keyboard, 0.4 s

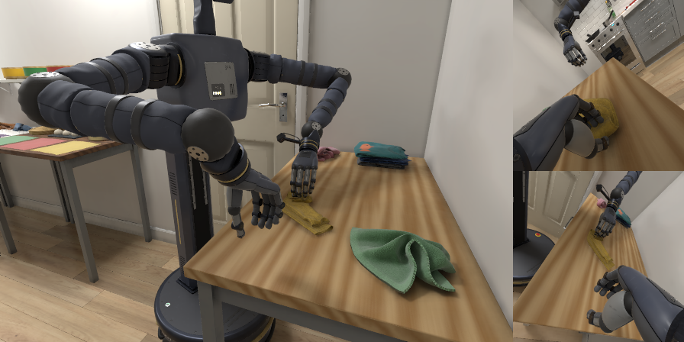R -19 274 482, -1 100 0, 60 0 80, 34, tips 15 22 124, 21 71 125, 4 72 125, -13 72 122, -28 74 109. L 120 350 814, -9 97 -25, 31 26 91, 25, tips 15 -27 125, 21 -67 126, 4 -67 125, -13 -67 122, -28 -69 109. Base. Camera 1172, -1 32 95, 100 2 0

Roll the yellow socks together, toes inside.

L> f4 s1 x1 index 1 0 0
